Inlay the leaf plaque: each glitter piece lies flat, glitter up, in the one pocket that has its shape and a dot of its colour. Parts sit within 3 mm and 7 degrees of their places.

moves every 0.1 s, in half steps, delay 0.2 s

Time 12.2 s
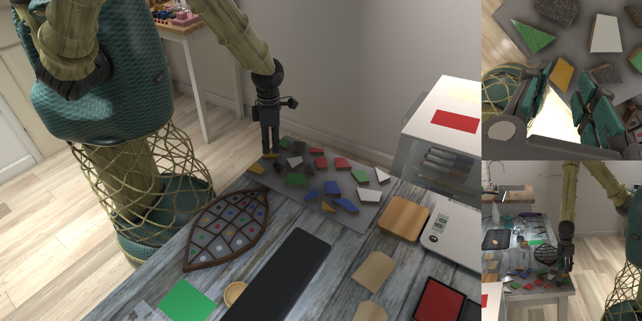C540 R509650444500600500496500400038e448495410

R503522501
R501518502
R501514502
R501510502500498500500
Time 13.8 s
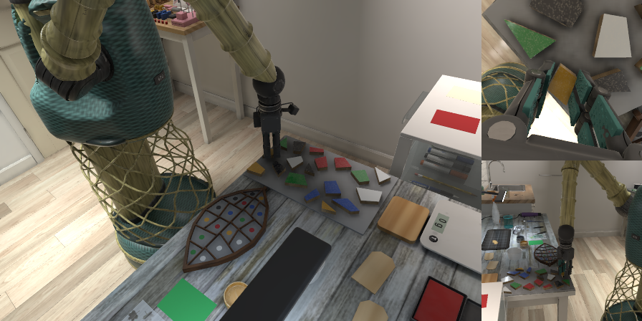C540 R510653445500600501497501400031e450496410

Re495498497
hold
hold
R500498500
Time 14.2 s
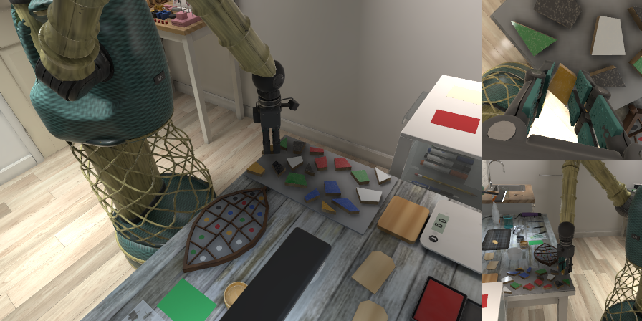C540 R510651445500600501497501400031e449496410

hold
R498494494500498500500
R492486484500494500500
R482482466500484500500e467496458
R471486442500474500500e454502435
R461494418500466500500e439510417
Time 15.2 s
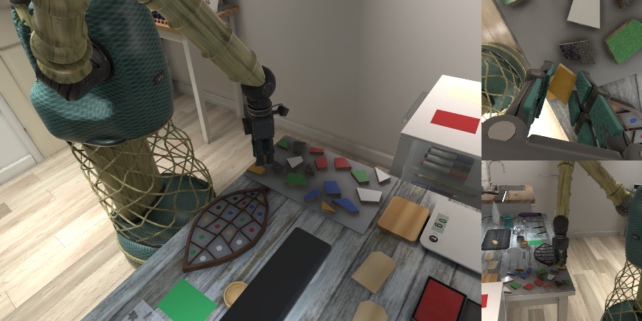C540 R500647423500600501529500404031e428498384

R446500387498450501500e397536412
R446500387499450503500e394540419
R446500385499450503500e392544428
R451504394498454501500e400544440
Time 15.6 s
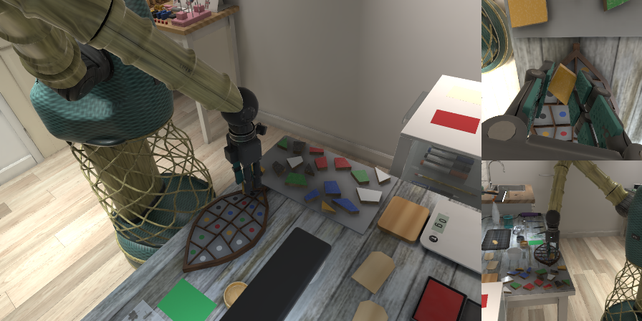C540 R488647399500600501562500422031e405507364

R457506409498460501500e417540453
R469510432498470501500e443532468
R479512456498482501500e471522482
R490512476498490501500e489510491
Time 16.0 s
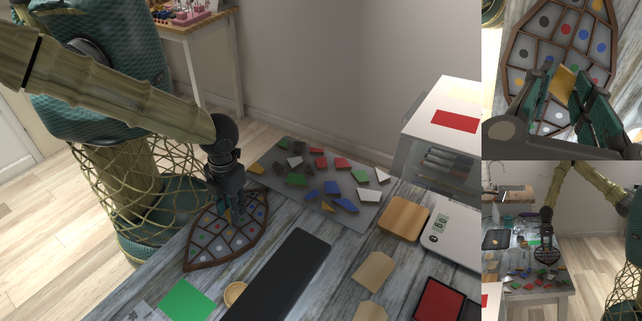C540 R478649377500600501584500446031e386517353

R498504492498496501500e499504498
R500500500
hold
hold
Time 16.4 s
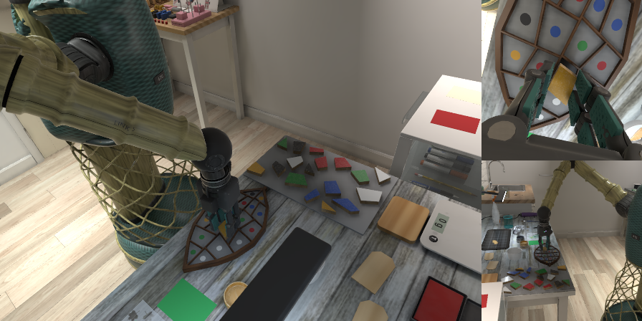C540 R476651373500600500587500451031e385518351

hold
hold
R501498502
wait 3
R505506503500498500500
R508510504
R506512504
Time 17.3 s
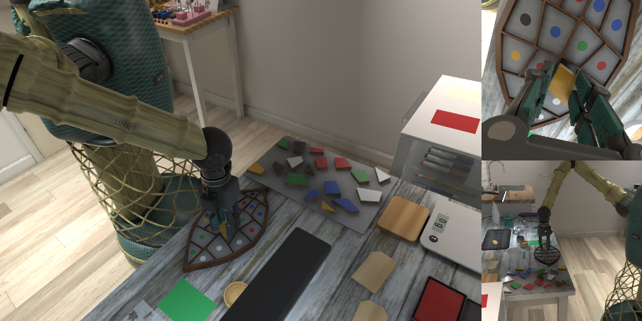C540 R477651373500600500588500452031e385518351

R503510501
R500508500
R501510502
hold
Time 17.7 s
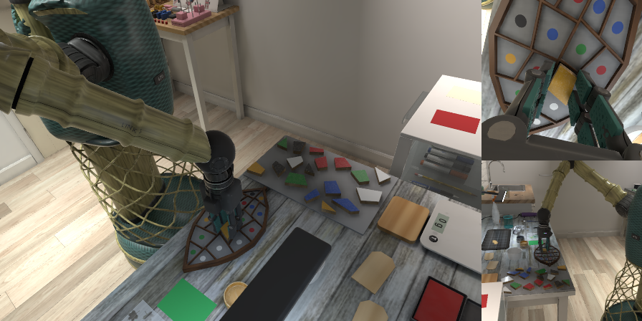C540 R477653373500600500588500452031e388519351

R500502500500500500510
R500500500500500500506
hold
hold
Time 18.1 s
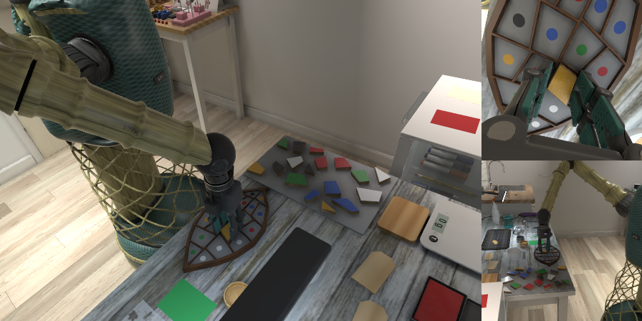C540 R477655373500600500588500452040e388519351

R501498502
R501488502
R501476504
R504474511500498500500
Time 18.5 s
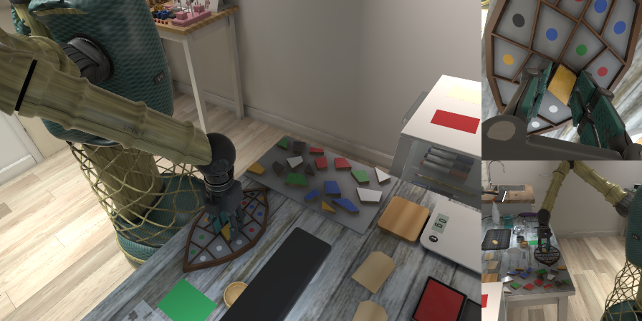C540 R477654373500600500588500452037e388519352

R513476525500496500500e504490507
R524482549500494500500e530486513
R536490572500490500500e556482524
R548494596500488500500e581478535
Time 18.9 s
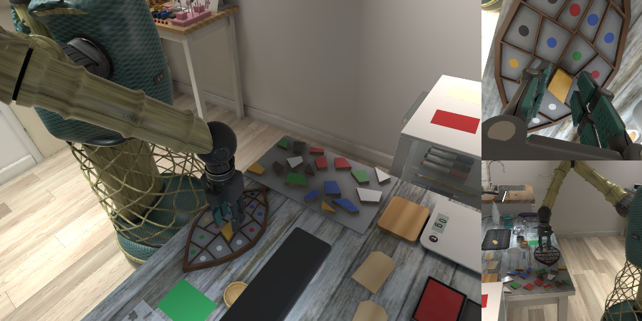C540 R480649379500600500589500454037e390516354

R555498610500486500500e595480540
R559498615500486500500e601482545
R559500615500484500500e600488549
R559500615502484499500e595490553
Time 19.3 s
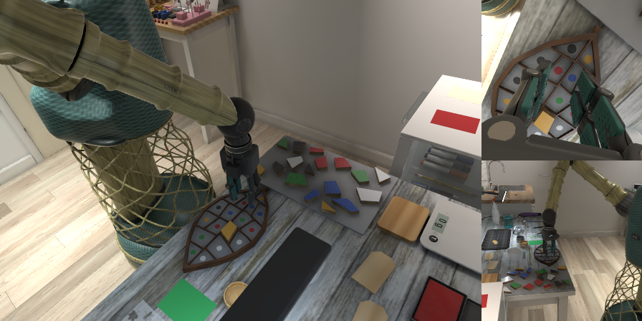C540 R490648398500600500593500462037e404512360

R559498617502486499500e593494558
R559498617501486497500e591498561
R559500615501484497500
R559500615502484499500
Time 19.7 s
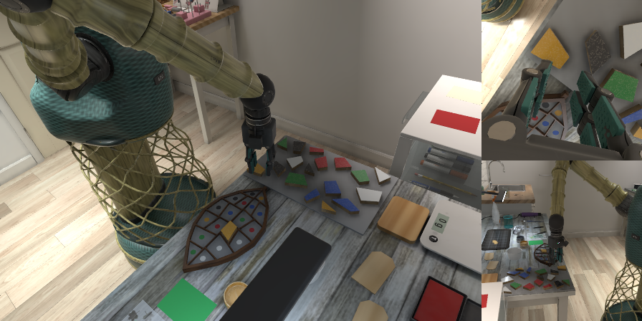C540 R502648423499600499596501473037e426510372

R558502614502486499500e582510564
R551504599502488499500e569516555
R541510581502488499500e558516548
R529514556501492497500e543514534
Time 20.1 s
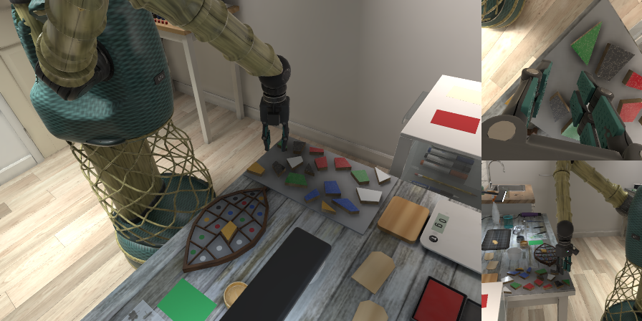C540 R514649448499600499599501484037e446510387

R520514536501496497500e528512522
R509510516
hold
hold
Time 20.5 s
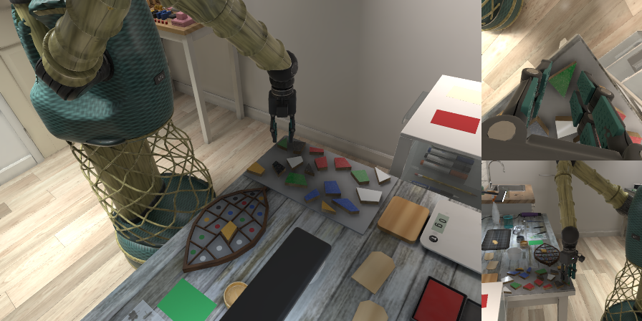C540 R520652458500600500599500489037e456513396

hold
hold
hold
R498510501
R496520501
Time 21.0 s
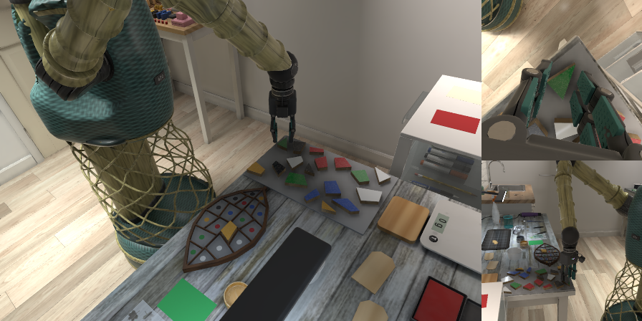C540 R520652458500600500599500489037e456513396

R496522501
R498516501
R497508499
R500504500500500500490
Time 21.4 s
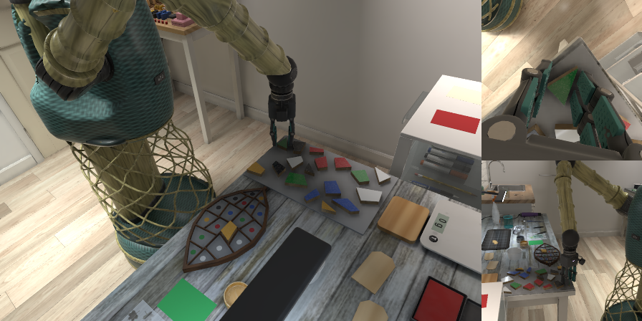C540 R519655459500600500599500489037e458514397

hold
hold
R500500500500500500493
hold
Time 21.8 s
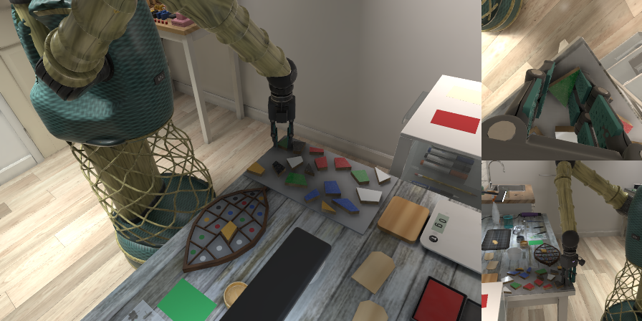C540 R519656459500600500599500489031e459515397

hold
R500498500
R500490500
R498482501
R498474501
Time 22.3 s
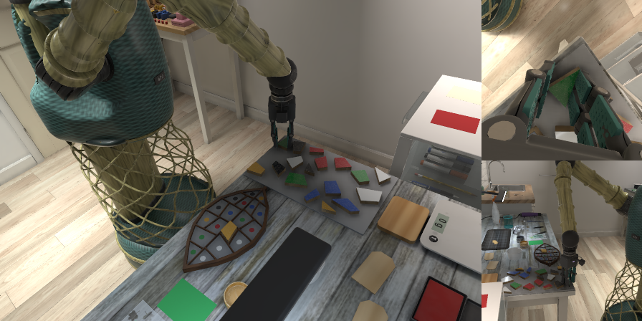C540 R519656458500600500599500489031e458515397

R500470500
R496472493500506500500
R488476483500516500500e477484487
R478482465500530500500e467480481
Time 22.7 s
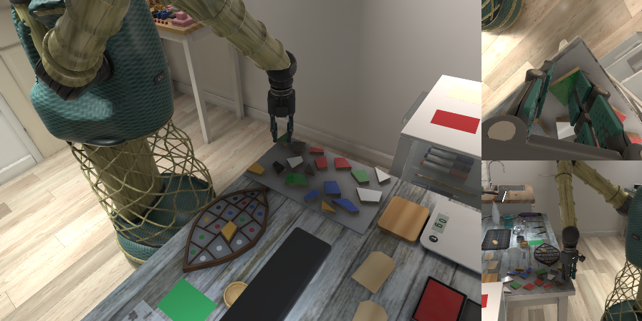C540 R519650458500600500599500487031e455511396

R466490448500544500500e459472484
R457496432500560500500e451466485
R449496422499570503500e447462486
R447498416499574503500e446462488
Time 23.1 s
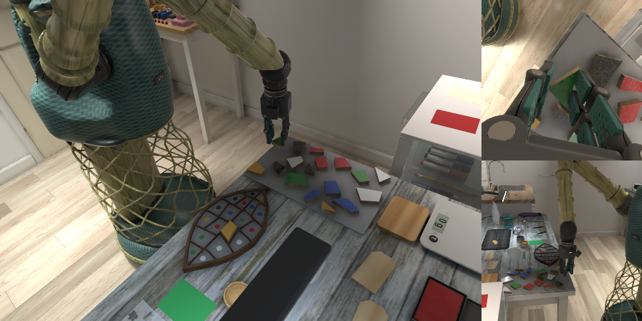C540 R514647449500600500593500462031e449507393

R447500414500574500500e446462490
R447500414498574501500e448462494
R445498417498574501500
R446498419499572503500
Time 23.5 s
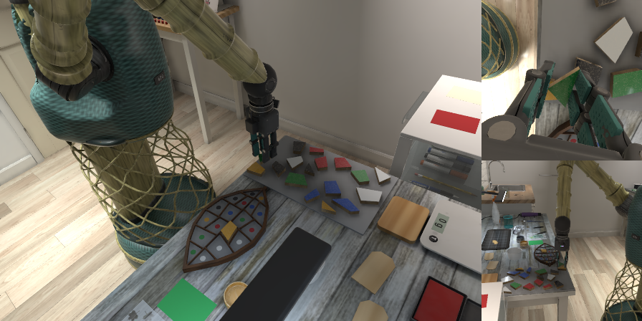C540 R502647431500600501558500419031e437499390

R447498416498572501500
R447500414498574501500e459472503
R447500416498574501500
R447500416499574503500
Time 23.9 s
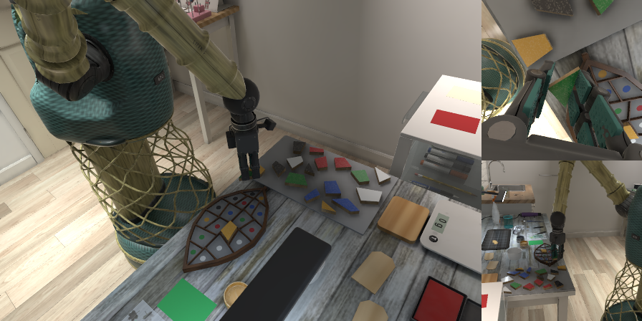C540 R489647411500600500500500400031e423491390

R447498416498572501500
R447498416498572501500
R445498417500574500500e468486498
R447500416500574500500e469490495
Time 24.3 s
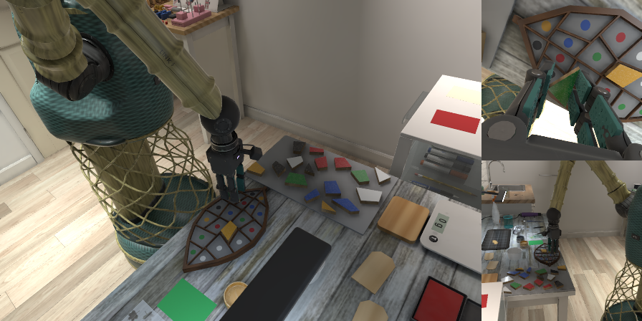C540 R477647392500600500447501415031e416486390

R447500416498574501500e477492499
R447500416499574503500e479492501
R448500418499572503500e485494499
R453504427498562501500
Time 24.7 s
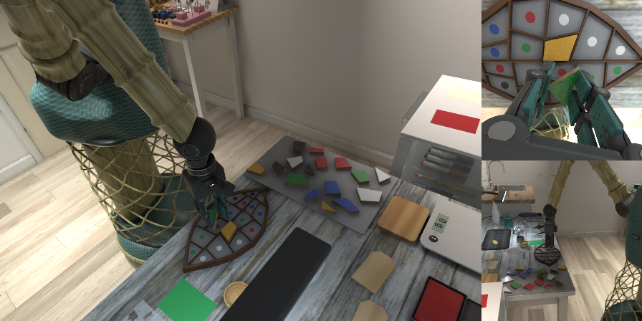C540 R466647374500600501410501457031e409485388

R462508441498552501500
R474512460498536501500
R486514475498522501500
R492510490
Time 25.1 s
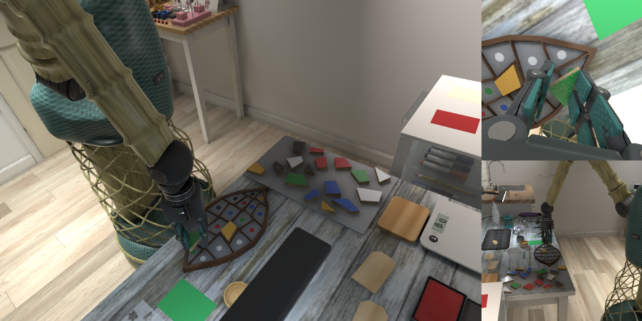C540 R458649361500600500400500494031e407485387

hold
R501500502500500500500
hold
hold
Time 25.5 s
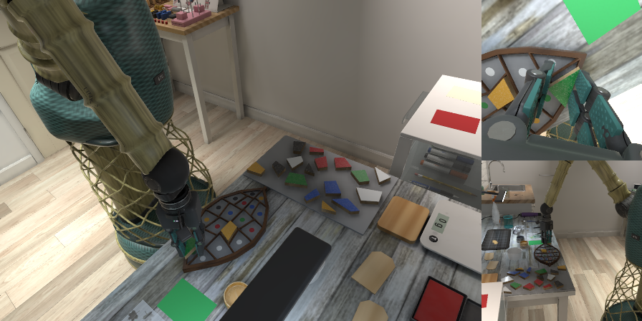C540 R456650359500600500400500500031e408486387

R500506500
R502512499
R502512499500502500500
R500510500
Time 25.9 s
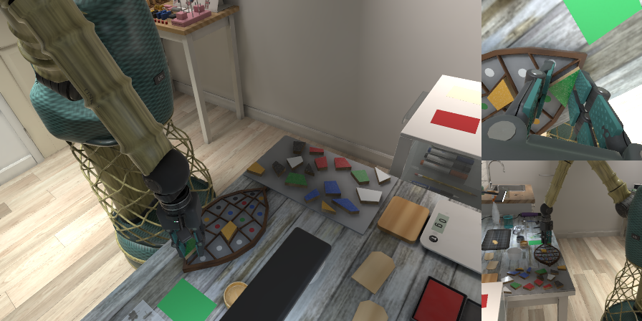C540 R457652359500600500400500500031e409487386

R498510501
R501510502
R501508502
R501504502500500500510
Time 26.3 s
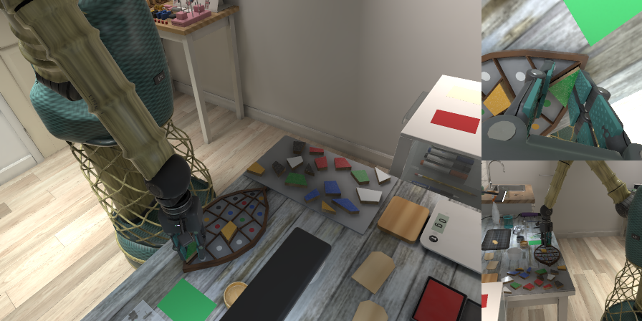C540 R457654359500600500400500501031e411488385

R501502502500500500506
hold
R500498500
R500496500
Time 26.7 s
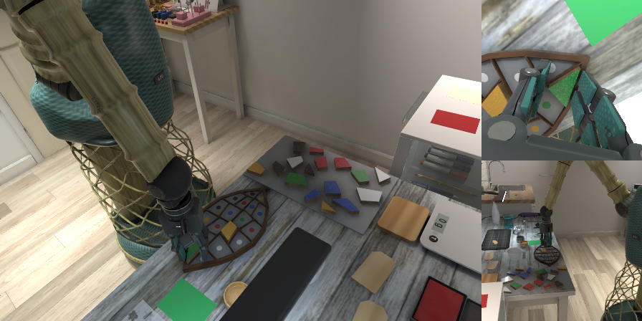C540 R457655359500600500400500501037e412489385

R500486500
R503478501500500500532
R510476505
R525480511
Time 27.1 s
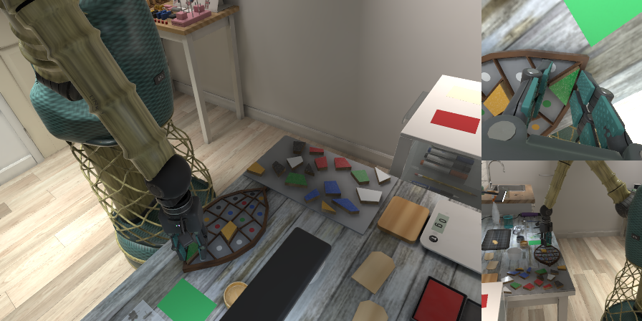C540 R457652359500600500400500501038e410487386

R552486517e518500511
R575492522
R598496529
R612498535
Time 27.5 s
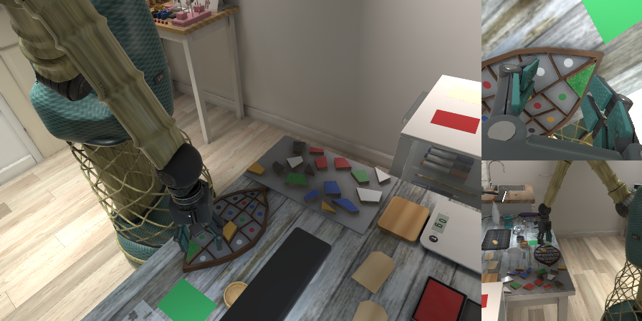C540 R467649362500600500400500501069e414487389

R620498539
R620498539
R619500537e566528521
R619500537e563532517
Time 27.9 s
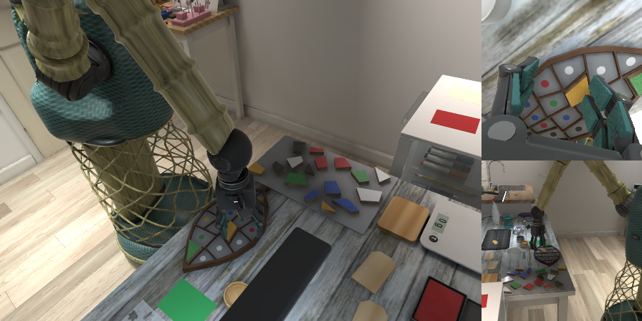C540 R489649369499600500400499501069e427490394

R619500537
R619498537
R619498537
R619500537501502497500
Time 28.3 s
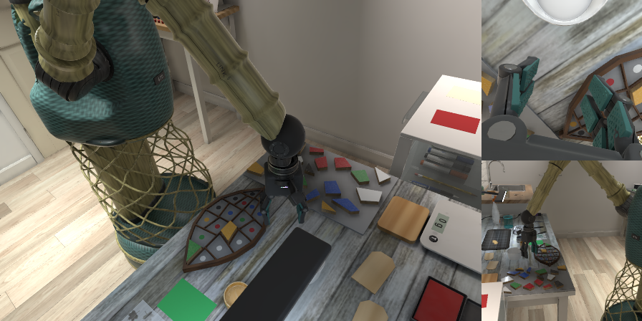C540 R515649377499600500400499501069e442497399

R619500535
R619500537e561548526
R619500537e561554526
R617500535e560558529
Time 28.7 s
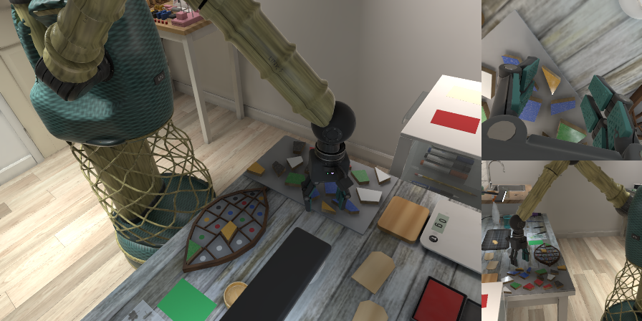C540 R544649386499600500400499502069e460509408

R603504532e555556526
R584508525e545550523
R558512517e532540515
R535514510
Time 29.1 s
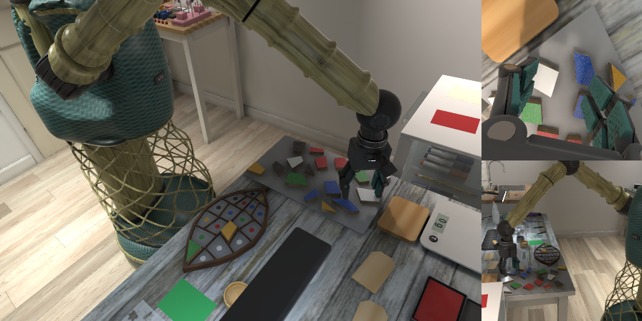C540 R566650392499600500400499502069e473521414

R516508503
hold
hold
hold
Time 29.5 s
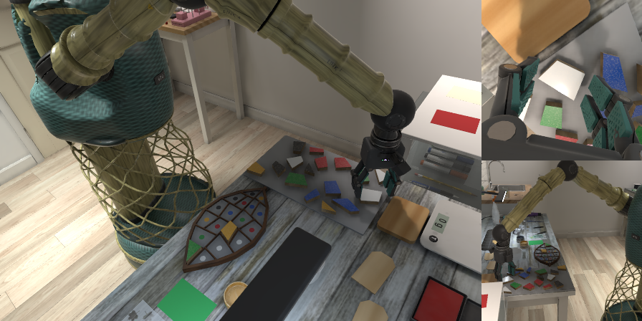C540 R571652394500600500400500502069e476525415

hold
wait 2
R497500499
hold
hold
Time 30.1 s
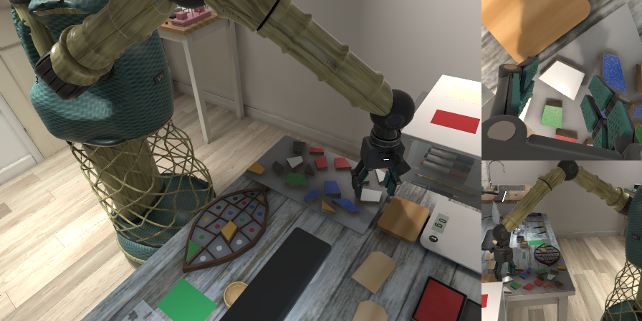C540 R571652394500600500400500502069e475525415

hold
R503510501
R503520501
R503524501
R503518501
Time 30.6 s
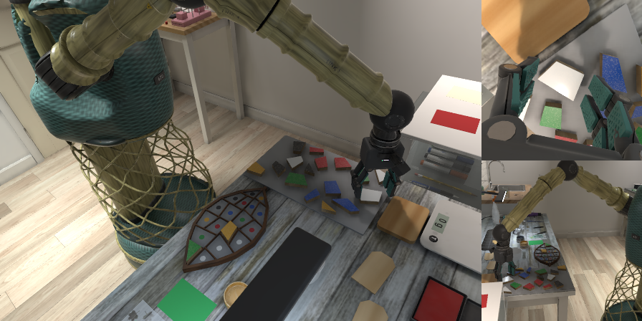C540 R571654394500600500400500502069e476526415

R501510502
R500504500500500500489
hold
hold
